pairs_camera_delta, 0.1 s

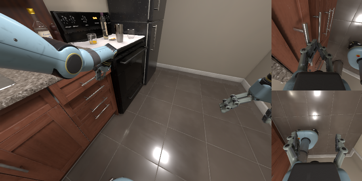R 409 95 351, 0 77 64, 90 28 -34, 104. L -269 -85 666, -51 63 59, 77 64 -1, 0. Camera 384, 0 -77 -64

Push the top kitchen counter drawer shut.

R: position x=+0 y=+0 z=+0 | L: position x=-19 y=-6 z=+7 rotation rx=+1.5 ry=-1.0 rz=+1.2
